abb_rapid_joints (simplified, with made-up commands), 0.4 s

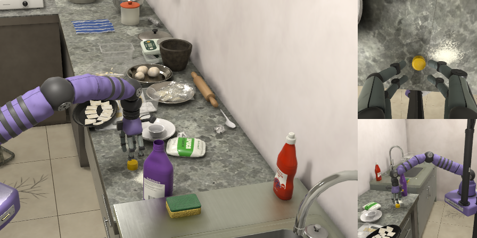R joints -48 60 39 65 143 -67 -56, 314 576 65, 1 0 -100, 80 -61 1, 44, tips 18 -30 146, 18 30 146, -18 30 146, -18 -30 146. Torso joints 528. Camera 1232 -785 1126, -41 77 -49, 87 49 3
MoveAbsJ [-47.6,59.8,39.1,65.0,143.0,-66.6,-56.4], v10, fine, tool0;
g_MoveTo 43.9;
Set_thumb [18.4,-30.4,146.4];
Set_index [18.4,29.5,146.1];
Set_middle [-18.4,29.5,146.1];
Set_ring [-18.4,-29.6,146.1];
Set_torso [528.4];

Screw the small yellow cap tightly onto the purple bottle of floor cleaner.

MoveAbsJ [-47.3,62.9,38.2,66.8,141.0,-62.3,-55.1], v150, fine, tool0;
g_MoveTo 43.0;
Set_thumb [18.4,-29.1,146.8];
Set_index [18.4,29.9,146.3];
Set_middle [-18.4,29.9,146.3];
Set_ring [-18.4,-29.9,146.5];
